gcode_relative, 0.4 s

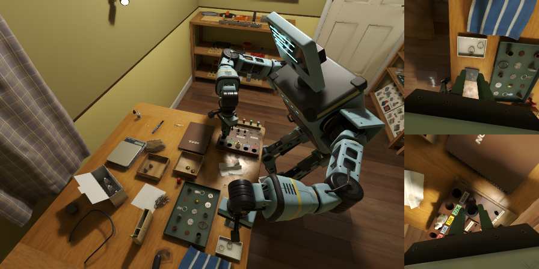R 503 -32 79, 1 -1 -100, 24 -97 1, 29. L 635 432 108, 0 0 -100, 77 -64 0, 26. Base. Camera 806 665 843, -17 -67 -72, -97 25 0

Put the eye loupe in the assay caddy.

T1 G91 G1 X0.0 Y0.0 Z0.0 A0.0 B0.0 C0.0 S25.1
T2 G91 G1 X11.5 Y24.4 Z-39.1 A-0.2 B-0.1 C5.4 S26.3
